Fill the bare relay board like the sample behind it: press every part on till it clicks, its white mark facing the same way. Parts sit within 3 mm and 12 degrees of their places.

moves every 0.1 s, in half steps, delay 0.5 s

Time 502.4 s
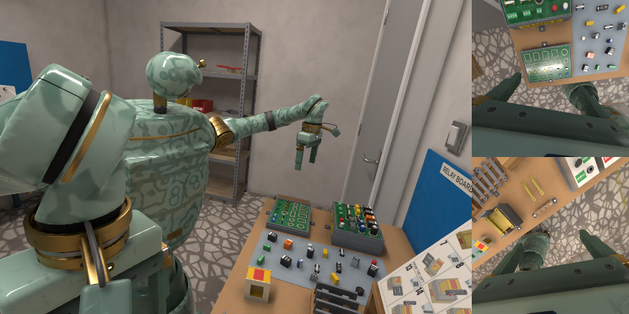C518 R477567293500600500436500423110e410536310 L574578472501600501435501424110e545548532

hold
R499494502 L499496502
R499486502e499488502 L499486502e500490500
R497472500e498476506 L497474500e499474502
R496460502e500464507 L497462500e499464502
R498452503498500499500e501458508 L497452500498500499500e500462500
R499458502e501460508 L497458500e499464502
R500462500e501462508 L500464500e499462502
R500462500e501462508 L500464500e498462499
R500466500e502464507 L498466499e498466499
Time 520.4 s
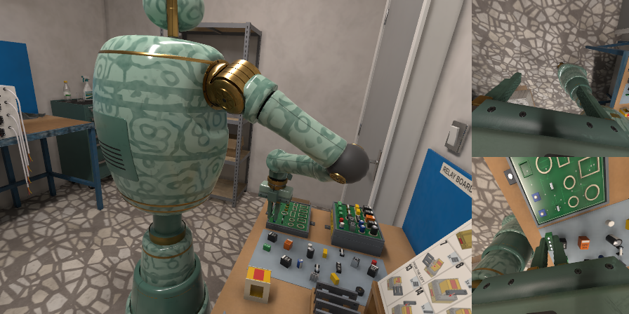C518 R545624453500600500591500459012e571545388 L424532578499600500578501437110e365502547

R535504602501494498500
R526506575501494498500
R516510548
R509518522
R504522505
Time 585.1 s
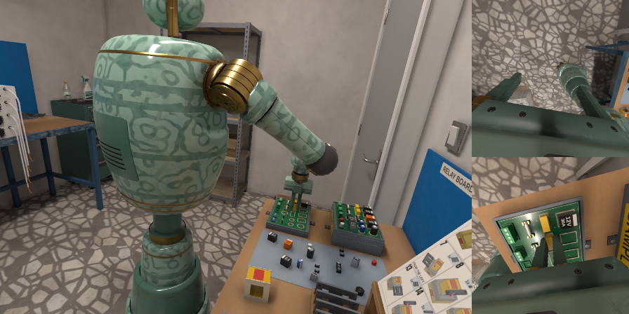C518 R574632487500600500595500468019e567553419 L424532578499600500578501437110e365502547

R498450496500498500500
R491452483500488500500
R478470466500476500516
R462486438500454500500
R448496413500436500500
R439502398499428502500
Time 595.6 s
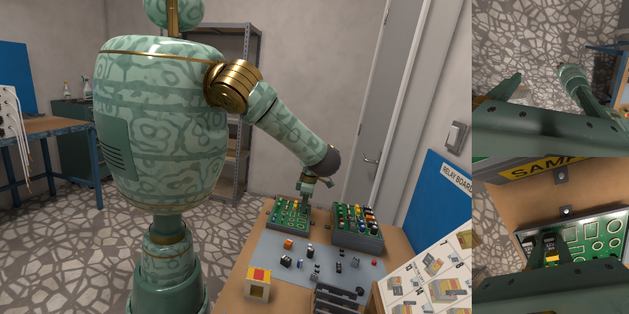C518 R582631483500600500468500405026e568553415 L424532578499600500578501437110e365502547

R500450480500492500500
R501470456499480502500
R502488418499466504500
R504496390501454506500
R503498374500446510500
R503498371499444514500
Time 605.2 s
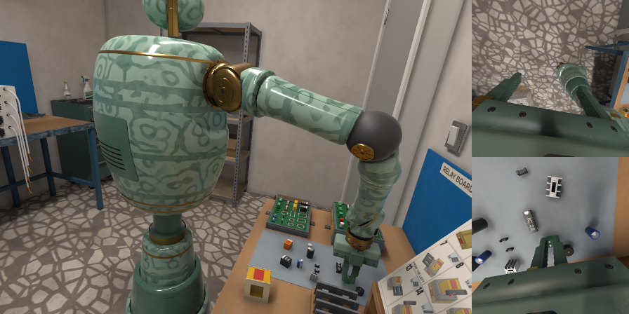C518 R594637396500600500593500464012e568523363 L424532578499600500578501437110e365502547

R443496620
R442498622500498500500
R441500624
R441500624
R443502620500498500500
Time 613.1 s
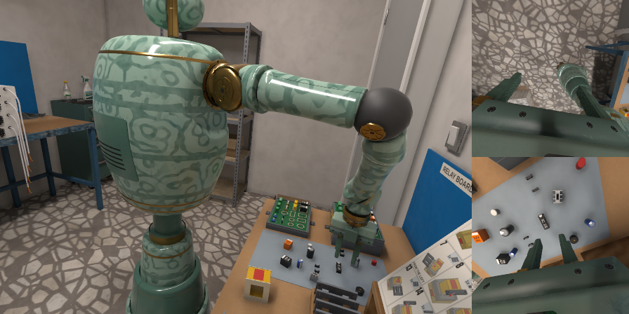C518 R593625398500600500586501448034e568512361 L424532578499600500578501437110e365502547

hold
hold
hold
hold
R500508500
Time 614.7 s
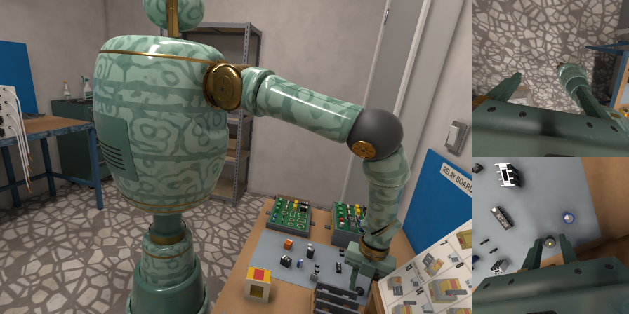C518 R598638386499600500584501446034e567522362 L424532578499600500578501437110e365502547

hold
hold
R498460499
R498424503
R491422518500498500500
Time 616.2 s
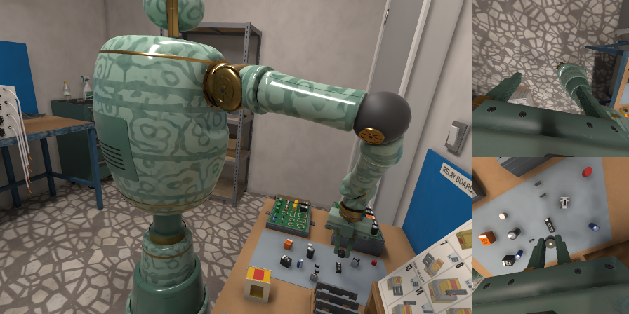C518 R589623408500600500587500451020e568514362 L424532578499600500578501437110e365502547

R454502613500492500500
R454500613500492500500
R454500613500490500500
R453502610500490500500
R457506603501492498500
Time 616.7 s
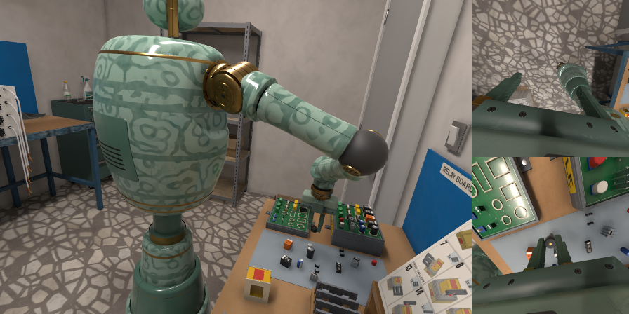C518 R577623438500600500591500459020e570533372 L424532578499600500578501437110e365502547

R469508577501494498500
R479512547500496500500
R490518520
R498522506
R500516500
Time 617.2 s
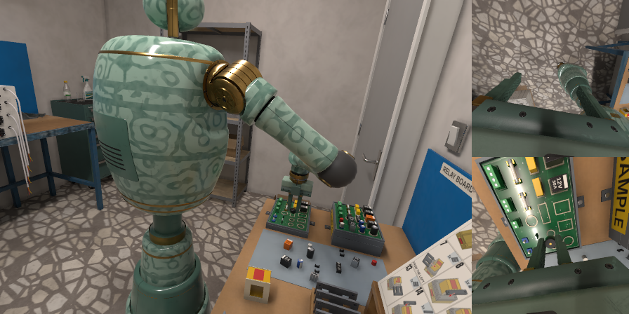C518 R565624468500600500594500467020e569551394 L424532578499600500578501437110e365502547

hold
hold
hold
hold
hold
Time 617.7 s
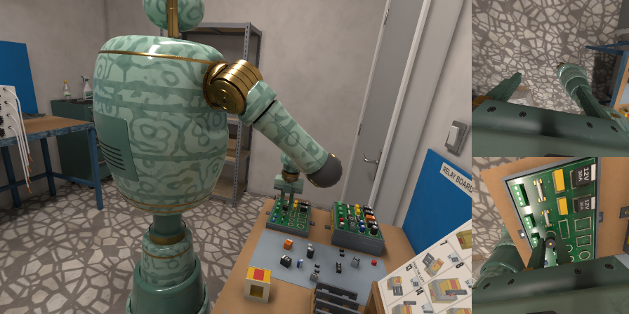C518 R562628477500600500595500469020e566557406 L424532578499600500578501437110e365502547

hold
R500508500
R500518500
R500518500
R501512498
R500508500
R498508499
R498508499
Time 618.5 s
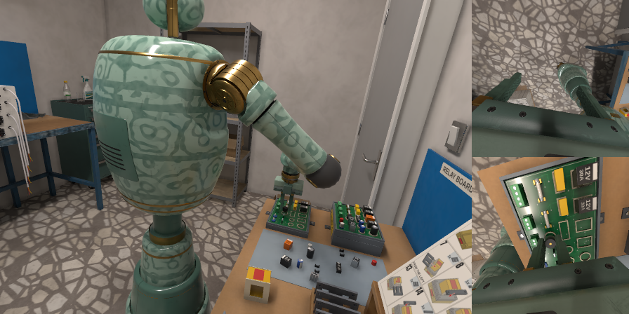C518 R562629477500600500595500469020e565557406 L424532578499600500578501437110e365502547

hold
hold
R500508500
R500514500
R500520500
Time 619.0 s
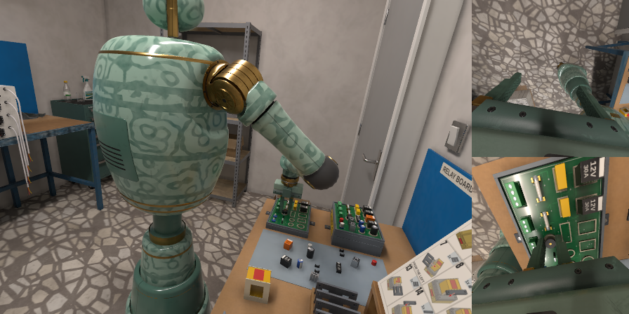C518 R562632477500600500595500469020e564559406 L424532578499600500578501437110e365502547

R500524500
hold
hold
hold
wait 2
R498508499
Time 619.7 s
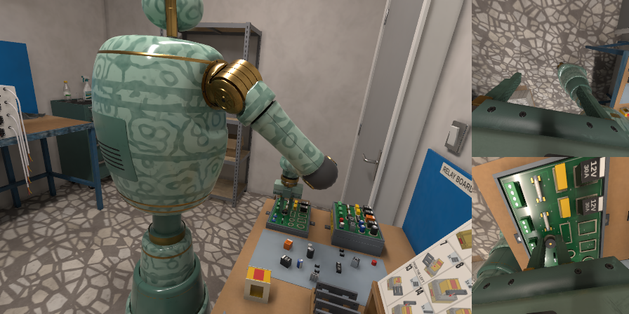C518 R562633477500600500595500469020e564559407 L423532578499600500578501437110e365502547

R498496499
R498492499
hold
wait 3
R500502500
R500506500501500498510
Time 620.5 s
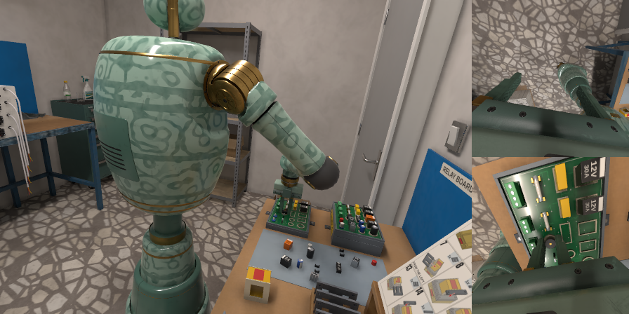C518 R562632477500600500595500469020e564559406 L424532579499600500578501437110e365502547

R500504500501500498506
hold
hold
hold
hold
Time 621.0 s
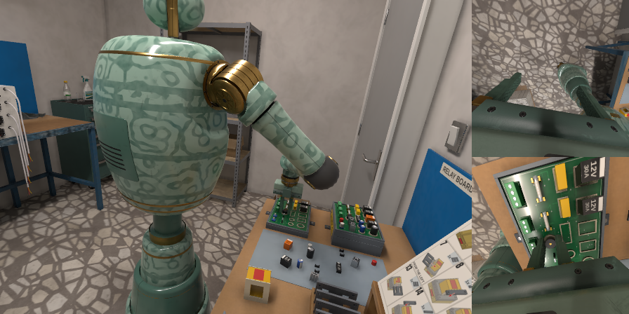C518 R562632477500600500595500469020e564559406 L424532578499600500578501437110e365502547

R500476500
R501452496
R507450480
R517470458
R534486425
R545496398
R551500383
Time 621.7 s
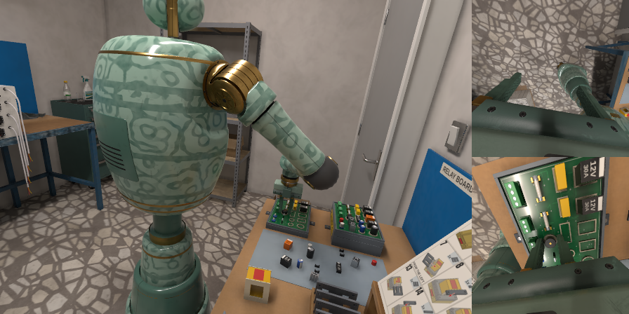C518 R562631477500600500595500469026e565558406 L424532578499600500578501437110e365502547

R553500382499502502500
R553498382
R551498383
R551500383
R553502384
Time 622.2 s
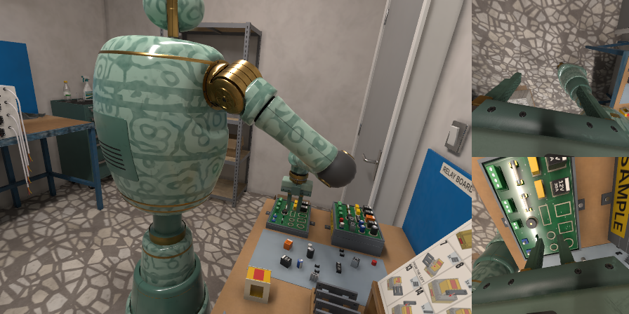C518 R568624463501600500595500469026e569550392 L424532578499600500578501437110e365502547

R552510386500502500500
R548518394
R536530420
R524538448
R509538474
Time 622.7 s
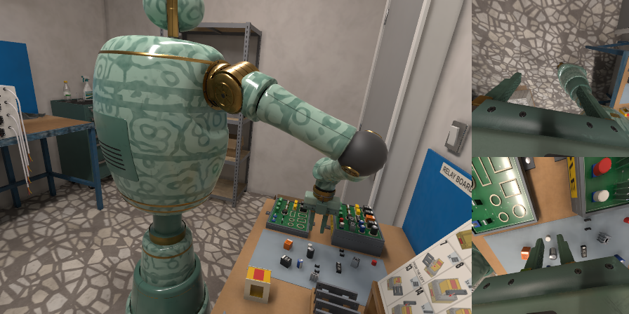C518 R582624432500600500595500468026e570532370 L424532578499600500578501437110e365502547

R500530493
R499516502
hold
R500500500
hold
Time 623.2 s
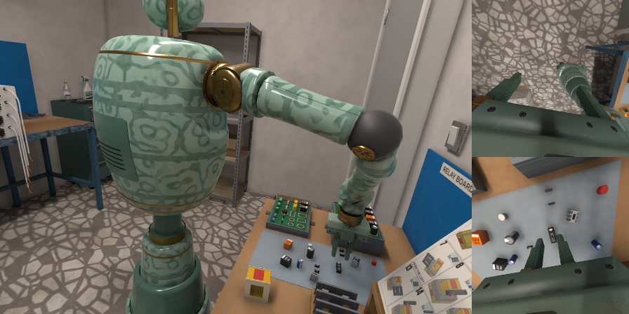C518 R592630409499600500594501467026e568523364 L424532578499600500578501437110e365502547

hold
R499506502
R499514502
R499518502
R500518500
R498512499
hold
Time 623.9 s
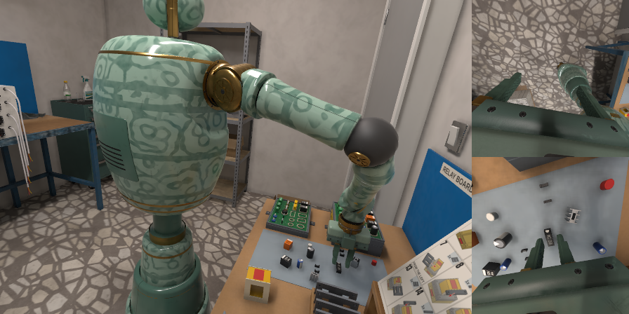C518 R593634408500600500594500467026e568526365 L424532578499600500578501437110e365502547

R500500500
R500500500501500498474
hold
hold
hold
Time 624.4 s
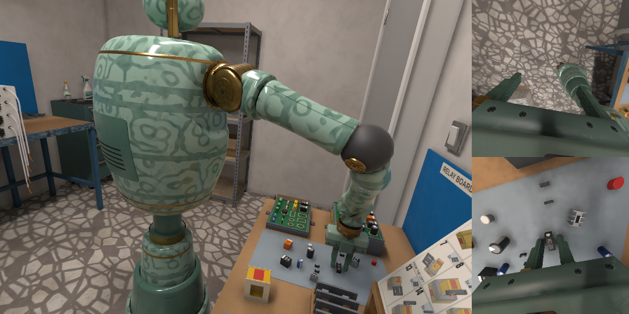C518 R592638408499600500594501467026e568529366 L424532578499600500578501437110e365502547

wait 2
R500460500
R499426502
R494426518
R485452539499500502500
R474476573
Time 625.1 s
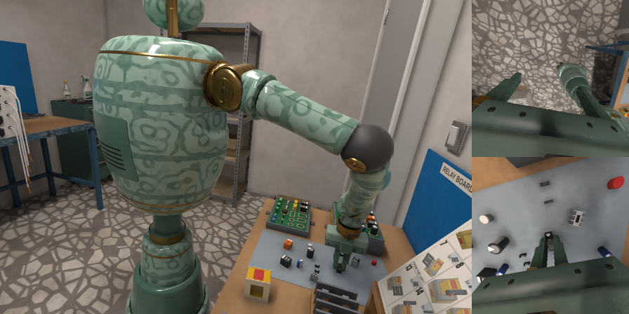C518 R592638408500600501594500467013e568529365 L424532578499600500578501437110e365502547

R466492600
R461498614
R461500616
R461500616
R463500615
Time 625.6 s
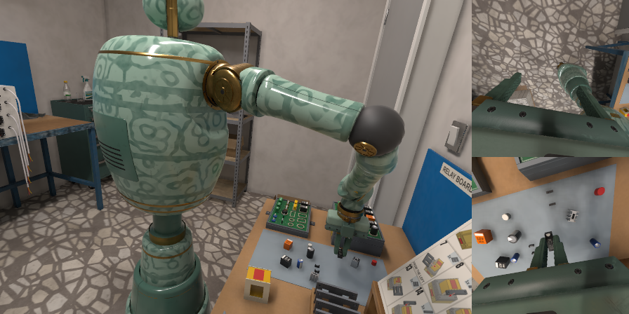C518 R591626412500600500594500467013e569520364 L424532578499600500578501437110e365502547

R461500614
R461500614500498500500
R462502612
R466504605
R473508578
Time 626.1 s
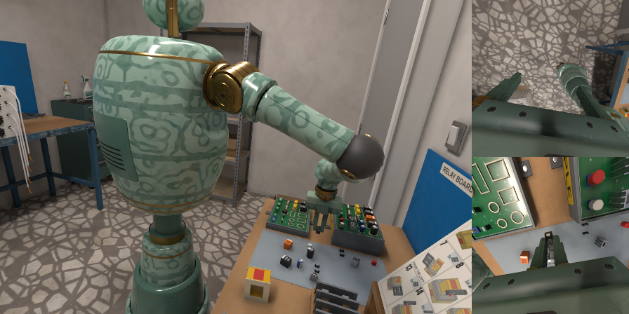C518 R582624440500600500594500467013e570538375 L424532578499600500578501437110e365502547

R482512549503500500500
R491518521
R498522506
R501516498
R498506499
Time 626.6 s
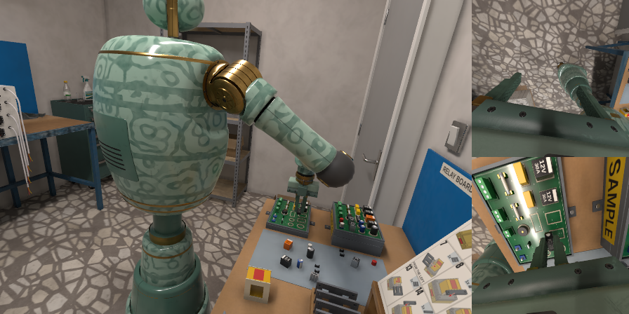C518 R572625469500600499595500468013e568553399 L424532578499600500578501437110e365502547

hold
R498500499
hold
R500500500
hold
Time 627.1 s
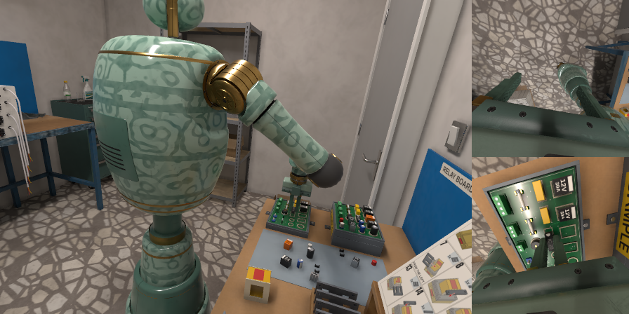C518 R570629476500600501595500468013e566557405 L424532578499600500578501437110e365502547

hold
R500506500
R500514500
R500516500
R500510500
R500508500
R500508500
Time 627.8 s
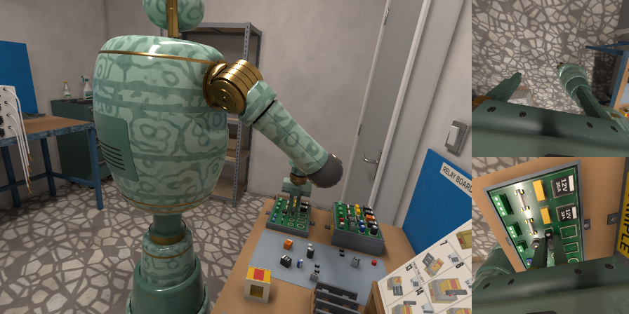C518 R570629476500600501595500468013e566557405 L424532578499600500578501437110e365502547

hold
hold
hold
R500510500
R501516498
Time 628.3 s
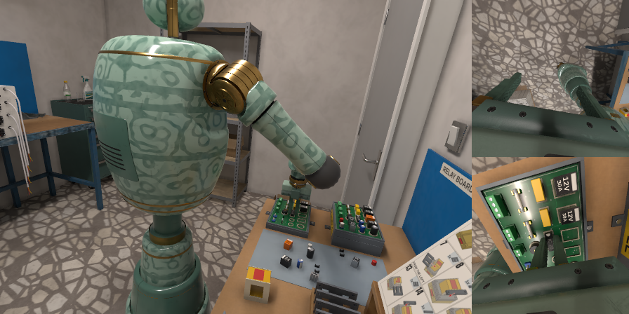C518 R570633476500600501595500468013e565558406 L424532578499600500578501437110e365502547

R501522498
R501528498
hold
hold
hold
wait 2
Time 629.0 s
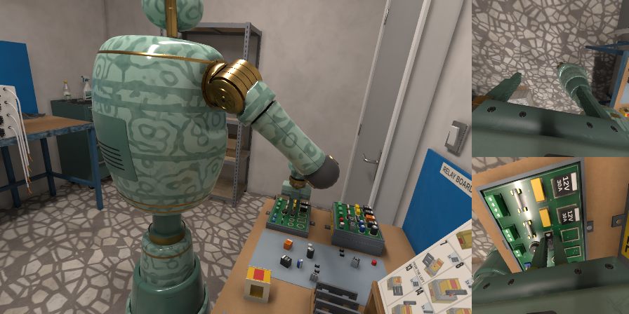C518 R570633476500600501595500468013e565558406 L423532578499600500578501437110e365502547

R500510500
R500496500
R500492500
R500492500500498500500
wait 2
R499498502500500500500
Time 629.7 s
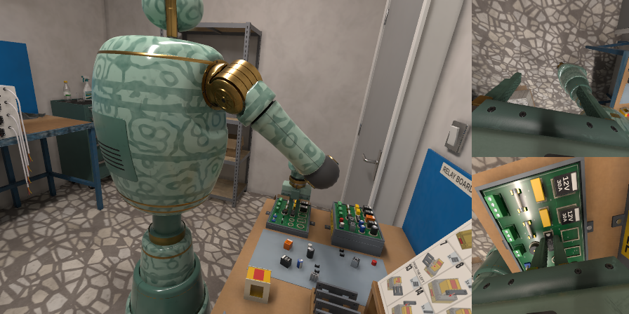C518 R570633476500600500595500468013e565558406 L424532578499600500578501437110e365502547

hold
hold
R500502500
R500506500500500500510
R500506500500500500506
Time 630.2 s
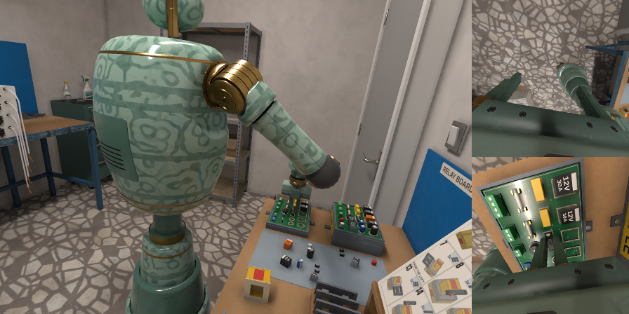C518 R570632476500600500595500469013e565558406 L424532578499600500578501437110e365502547

hold
hold
hold
hold
R497476500
